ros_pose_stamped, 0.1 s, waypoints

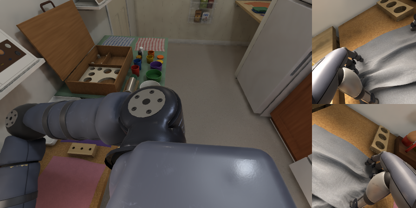R 439 77 12, 1 21 -98, 100 0 1, 65, tips 16 -8 122, 15 99 125, 6 44 74, -10 40 66, -22 39 59. L 428 256 13, 1 -21 -98, -100 0 -1, 68, tips 15 12 123, 16 -97 126, 6 -44 74, -10 -40 66, -21 -39 60. Base. Head -86 48. Camera 55 -79 614, 5 -67 -74, -100 -7 0
right_pose: {position: {x: 0.4390, y: 0.0773, z: 0.0124}, orientation: {x: -0.702, y: -0.705, z: -0.078, w: 0.071}}
right_gripper: {position: 0.0648}
right_thumb: {thumb_x: 0.0159, thumb_y: -0.0084, thumb_z: 0.1222}
right_index: {index_x: 0.0155, index_y: 0.0994, index_z: 0.1251}
right_middle: {middle_x: 0.0061, middle_y: 0.0435, middle_z: 0.0743}
right_ring: {ring_x: -0.0098, ring_y: 0.0400, ring_z: 0.0661}
right_little: {little_x: -0.0216, little_y: 0.0392, little_z: 0.0591}
left_pose: {position: {x: 0.4283, y: 0.2555, z: 0.0129}, orientation: {x: 0.703, y: -0.703, z: 0.079, w: 0.072}}
left_gripper: {position: 0.0676}
left_thumb: {thumb_x: 0.0150, thumb_y: 0.0123, thumb_z: 0.1228}
left_index: {index_x: 0.0156, index_y: -0.0969, index_z: 0.1258}
left_middle: {middle_x: 0.0064, middle_y: -0.0436, middle_z: 0.0744}
left_ring: {ring_x: -0.0098, ring_y: -0.0398, ring_z: 0.0657}
left_little: {little_x: -0.0210, little_y: -0.0393, little_z: 0.0595}
base: {forward: 0.0000, left: 0.0000, turn_left: 0.000}
head: {pan: -1.497, tilt: 0.837}

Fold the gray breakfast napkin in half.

right_pose: {position: {x: 0.4379, y: 0.0775, z: 0.0100}, orientation: {x: -0.703, y: -0.704, z: -0.071, w: 0.069}}
right_gripper: {position: 0.0627}
right_thumb: {thumb_x: 0.0179, thumb_y: -0.0074, thumb_z: 0.1232}
right_index: {index_x: 0.0156, index_y: 0.0970, index_z: 0.1259}
right_middle: {middle_x: 0.0062, middle_y: 0.0434, middle_z: 0.0740}
right_ring: {ring_x: -0.0104, ring_y: 0.0400, ring_z: 0.0657}
right_little: {little_x: -0.0206, little_y: 0.0395, little_z: 0.0580}
left_pose: {position: {x: 0.4278, y: 0.2556, z: 0.0096}, orientation: {x: 0.704, y: -0.702, z: 0.076, w: 0.076}}
left_gripper: {position: 0.0657}
left_thumb: {thumb_x: 0.0151, thumb_y: 0.0115, thumb_z: 0.1229}
left_index: {index_x: 0.0155, index_y: -0.0936, index_z: 0.1265}
left_ring: {ring_x: -0.0098, ring_y: -0.0398, ring_z: 0.0649}
left_little: {little_x: -0.0208, little_y: -0.0392, little_z: 0.0596}
head: {pan: -1.495, tilt: 0.837}
